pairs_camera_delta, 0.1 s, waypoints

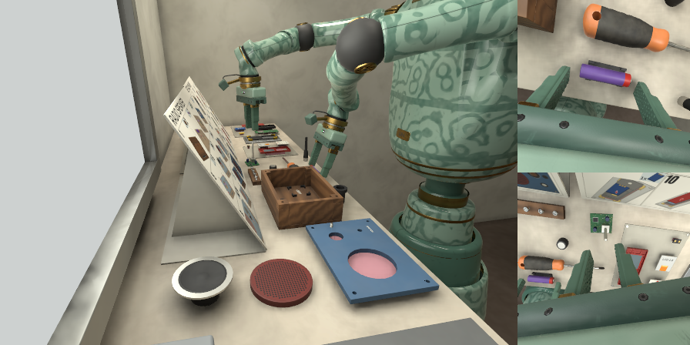R -22 -152 970, 3 93 37, -51 -30 80, 30. L 178 -16 897, -28 91 30, -18 -36 91, 86. Base. Camera 1145, -3 -93 -37

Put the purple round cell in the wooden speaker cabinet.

R: position x=+1 y=+0 z=+0 rotation rx=+0.1 ry=-0.1 rz=+0.1 | L: position x=+0 y=+0 z=+0 rotation rx=-0.1 ry=-0.9 rz=+0.1 grip=-40 | base forward=+0 left=+0 turn_left=+0.0
